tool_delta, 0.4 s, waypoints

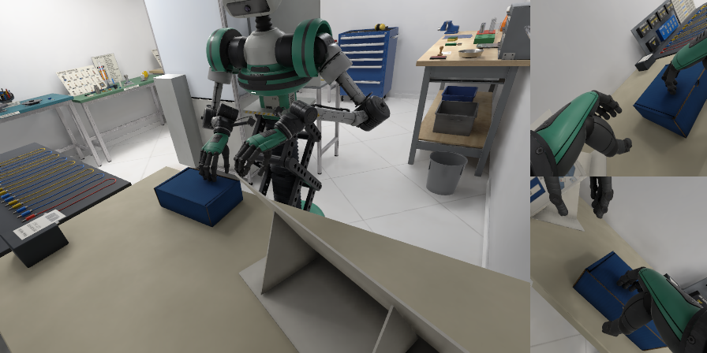R -207 454 810, -9 97 -22, -35 -24 -91, 77, tips 16 0 125, 21 91 126, 4 93 125, -13 94 122, -27 95 107. L -84 380 679, -38 91 -18, 81 42 41, 52, tips 15 -13 124, 21 -80 125, 4 -80 126, -12 -81 121, -27 -83 109. Base. Camera 1333, -6 51 86, 99 11 0

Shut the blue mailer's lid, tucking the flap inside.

R500498506500500500499t500500500i500503500m500497501r500500500l500500500 L500500500500500500501t500500500i500500500m500500500r500500500l500501500 B500500500
